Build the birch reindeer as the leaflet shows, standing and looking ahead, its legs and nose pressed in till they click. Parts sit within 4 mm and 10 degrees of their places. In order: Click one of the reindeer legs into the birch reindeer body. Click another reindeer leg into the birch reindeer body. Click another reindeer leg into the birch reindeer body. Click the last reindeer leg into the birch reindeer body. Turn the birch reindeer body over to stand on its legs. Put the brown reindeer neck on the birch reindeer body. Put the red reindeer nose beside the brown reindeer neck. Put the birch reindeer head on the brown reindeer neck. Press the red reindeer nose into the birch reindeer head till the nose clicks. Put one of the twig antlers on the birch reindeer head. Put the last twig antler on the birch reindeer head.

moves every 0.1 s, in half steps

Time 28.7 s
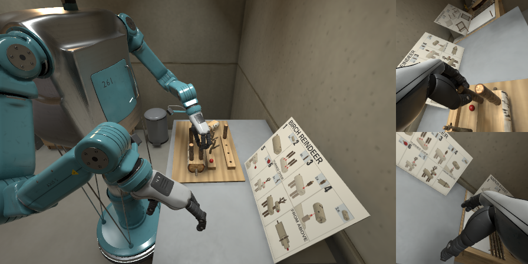C536 R488606311500600500597500477096t515488623i524605624m506606625e402594313 L505634405505600495439507579012t515467624i523440625m506440625e462599494

hold
Lt502477491i498512495m500511494
Lt504465483i497519492m499517491
L500502500t504462481i497520491m499519490
L500506500i496520491m500519490
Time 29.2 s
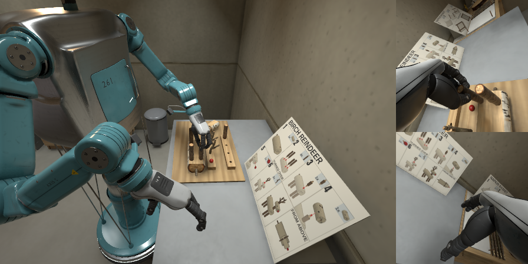C536 R488606310500600500597500477096t515488623i524605624m506606625e402594313 L505634405505600495439507579008t514465623i525441625m504442624e462599494

L500510500
L500510500t505465482m500518490
L500510500t505466483m500517490
L500514500t506467484i498520491m502516491
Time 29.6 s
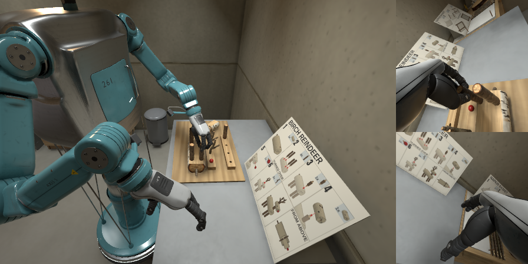C536 R488606311500600500597500477096t515488623i524605624m506606625e402594313 L505635405505600494439508579008t513465623i521440625m500444624e462599494

L501516502500498500500
L499518502t506466483i498523490m505515492
L499520502
Lt503468484m501514492
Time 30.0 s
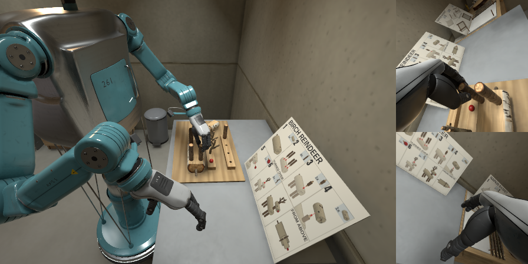C536 R488606311500600500597500477096t515488623i524605624m506606625e402594313 L506636405506600494438509578005t515463623i520437626m507449621e461599494

Lt503469485m498505498
Lt504477489i502511496m499506498
Lt504479490i502510496m499506498
Lt500508503i504496502m500493504
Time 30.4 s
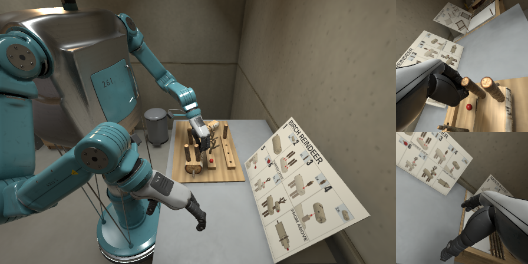C536 R488606311500600500597500477096t515488623i524605624m506606625e402594313 L505638405506600494438508578000t516454621i522447624m506450621e461600494

L500500500t499509504
hold
hold
L502500499t500505501i500495501m500495501
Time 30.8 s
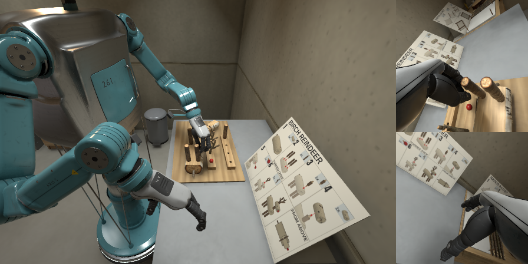C536 R488606311500600500597500477096t515488623i524605624m506606625e402594313 L505638405506600494438508578005t515463624i524443625m506443625e461600494

L506498500t500510500i501488501m500490501
L508494500t500515500i501481500m500486500
L509492502t500517500i500477498m500484500
L506490500t500516500i499482499m500484500
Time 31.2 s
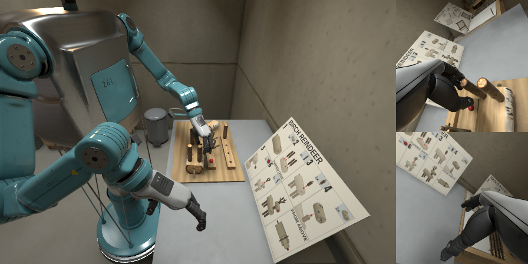C536 R488606310500600500597500477096t515488623i524605624m506606625e402594313 L507637405506600494438508578036t515477625i525424625m506428625e462599494

L506486500i499493500
L504466499i500501501m500495500
L503444503500498500500
L512430519500492500500
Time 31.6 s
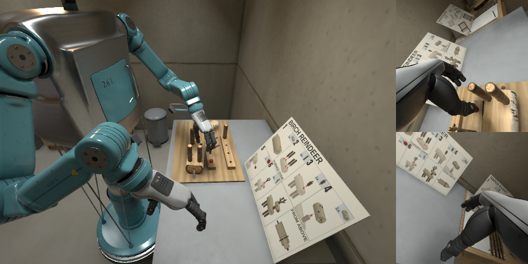C536 R488606310500600500597500477096t515488623i524605624m506606625e402594313 L508630405506600494438508578054t515487625i524418626m506418626e464597494

L524432539501484502500
L538450562501478502500
L547474578501474502500
L554492587502474501500
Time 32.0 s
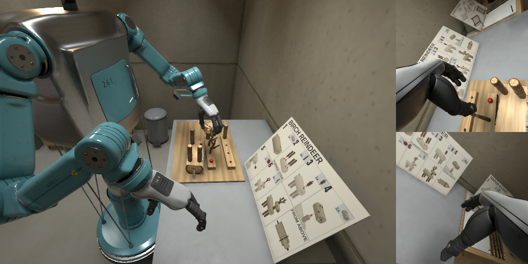C536 R488606310500600500597500477096t515488623i524605624m506606625e402594313 L515619417505600495427507568054t515488625i524418626m506418626e466594500

L554502588502474501500
L554508588501472502500
L554514587501472502500
L553522585502474501500
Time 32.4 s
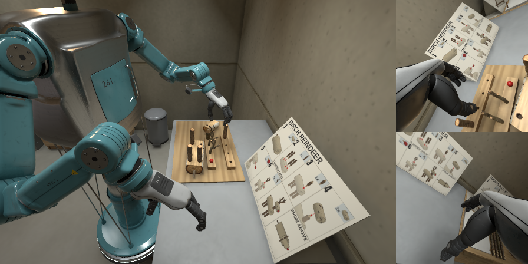C536 R488606311500600500597500477096t515488623i524605624m506606625e402594313 L526621436505600497415506552054t515488625i524418626m506418626e464591509

L553528585502474501500
L547534578500474500500
L541542569500476500500
L528546548502480499500
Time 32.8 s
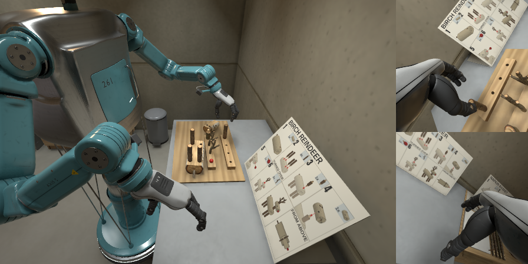C536 R488606311500600500597500477096t515488623i524605624m506606625e402594313 L536628452504600498407505536054t515488625i524418626m506418626e461591514

L515544525502486499500
L506526507
L501510502
L500502500500500500500
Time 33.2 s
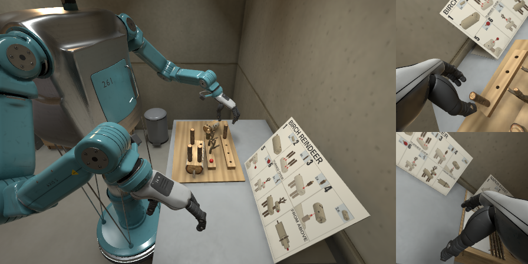C536 R488606310500600500597500477096t515488623i524605624m506606625e402594313 L538634456504600499405505530054t515488625i524418626m506418626e460592513

hold
hold
hold
L498524499t500497500i500503500m500503500
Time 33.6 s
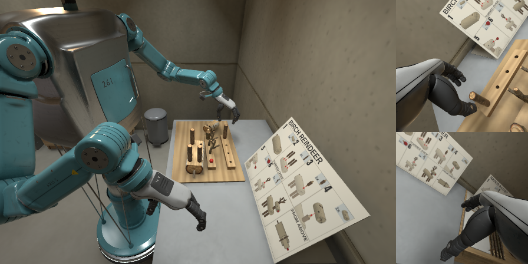C536 R488606310500600500597500477096t515488623i524605624m506606625e402594313 L539634456505600499405505530054t515488625i524418626m506418626e460592513

L498548499t500491500i500508500m500509500
L498554499t500487500i500512500m500512500
L500540500t500489500i500513500m500513500
L500522500t500489500i500513500m500513500
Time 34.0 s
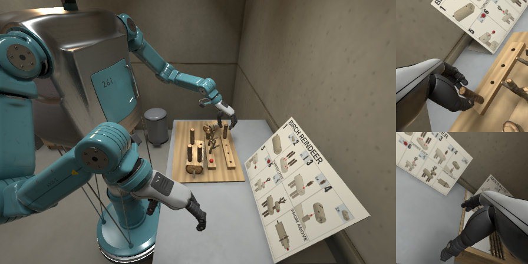C536 R488606310500600500597500477096t515488623i524605624m506606625e402594313 L538644456504600499405504530028t515475625i524432626m506432626e458594511

L500508500t500494500i500504500m500505500
Lt500494499i499504499m500503499
Lt500498500i500504500m500503500
Lt500499500i500501500m500501500
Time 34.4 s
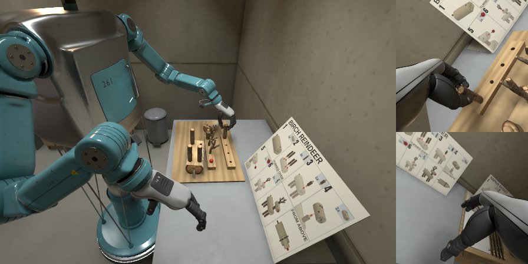C536 R488606310500600500597500477096t515488623i524605624m506606625e402594313 L538644456504600499405504530016t515469625i524438626m506438626e458595511

Lt500494498i500503499m500503499
Lt501488496i499504498m500505497
Lt501486496i499506498m500507497
Lt501488496
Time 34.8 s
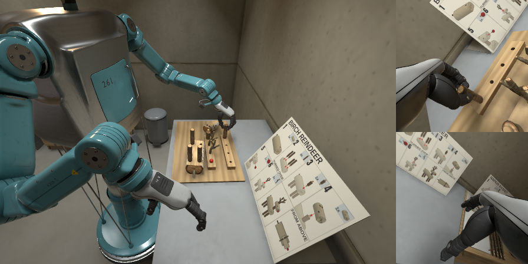C536 R488606311500600500597500477096t515488623i524605624m506606625e402594313 L538644456504600499405504530012t515466624i524439625m506439625e458595511

Li499506498
hold
L500492500
L500478500e507490510
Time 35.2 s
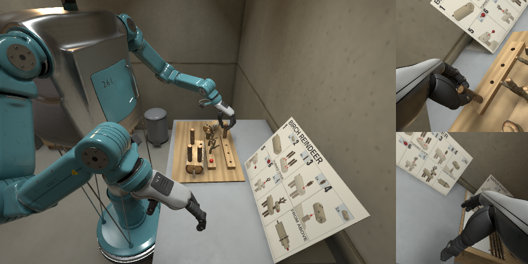C536 R488606311500600500597500477096t515488623i524605624m506606625e402594313 L538643456504600499405504530012t515466624i524439625m506439625e458595511

L500464500500502500500
L500458500500504500500
L495444495498512501500
L487428491499522502500
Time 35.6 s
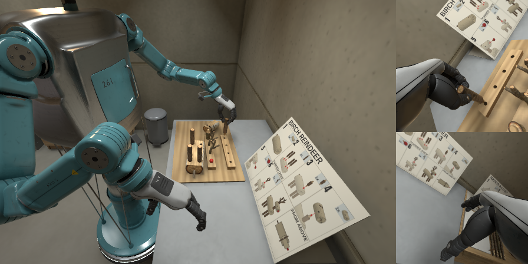C536 R488606310500600500597500477096t515488623i524605624m506606625e402594313 L537633455504600498407505536012t515466624i524440625m506439625e460591514

L474418482501530502500
L460416470500534500500
L442428458500536500500
L431444447500536500500
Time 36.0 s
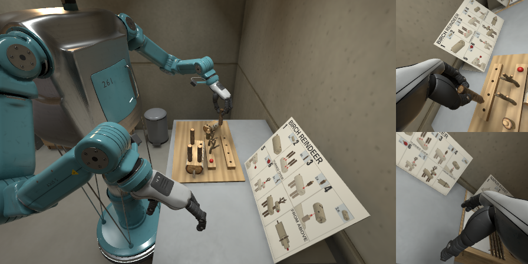C536 R488606311500600500597500477096t515488623i524605624m506606625e402594313 L528617448504600498418505558012t515466624i524440625m506439625e463585519

L423466441501536502500
L417486436499538502500
L420510440498536501500
L429536448500534500500
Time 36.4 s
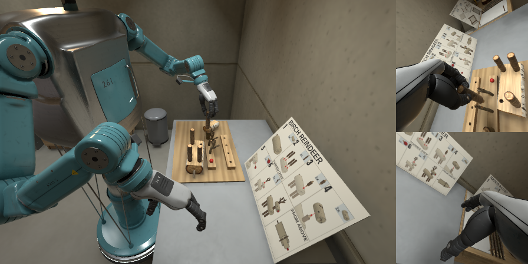C536 R488606310500600500597500477096t515488623i524605624m506606625e402594313 L511615435503600496436505577012t515466624i524440625m506439625e463586518

L450552462501530502500
L474554481499522502500
L490540493498512501500
L498520499
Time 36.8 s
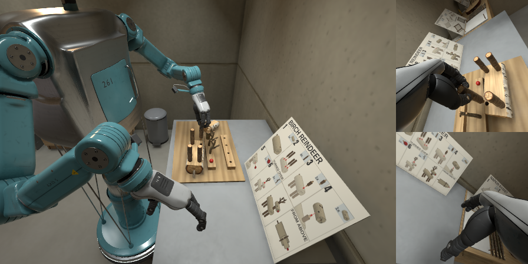C536 R488606311500600500597500477096t515488623i524605624m506606625e402594313 L506625431502600496447505585012t515466624i524440625m506439625e460589517

L500506500
hold
hold
L501514502499500498500
